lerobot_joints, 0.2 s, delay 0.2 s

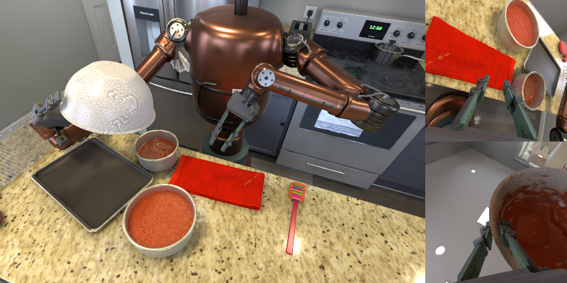R joints 34 37 -3 67 -14 75 54, 645 -321 355, 17 73 66, -71 56 -43, 18. L joints 67 59 -49 133 -112 78 93, 447 54 136, 44 -36 -83, 2 -91 41, 37. Torso joints 424. Camera 1029 175 712, -70 -18 -70, -28 96 4
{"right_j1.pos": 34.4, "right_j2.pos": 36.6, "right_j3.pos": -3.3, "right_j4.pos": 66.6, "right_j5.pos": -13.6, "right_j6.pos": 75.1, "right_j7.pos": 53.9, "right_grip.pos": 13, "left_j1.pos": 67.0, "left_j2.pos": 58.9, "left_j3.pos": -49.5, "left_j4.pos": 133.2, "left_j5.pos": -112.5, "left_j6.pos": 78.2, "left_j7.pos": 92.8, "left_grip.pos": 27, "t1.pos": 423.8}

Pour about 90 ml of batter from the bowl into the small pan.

{"right_j1.pos": 36.5, "right_j2.pos": 38.8, "right_j3.pos": -4.4, "right_j4.pos": 65.5, "right_j5.pos": -16.6, "right_j6.pos": 79.8, "right_j7.pos": 49.6, "right_grip.pos": 0, "left_j1.pos": 67.0, "left_j2.pos": 58.9, "left_j3.pos": -49.5, "left_j4.pos": 133.3, "left_j5.pos": -112.5, "left_j6.pos": 78.2, "left_j7.pos": 92.8, "left_grip.pos": 27, "t1.pos": 423.9}
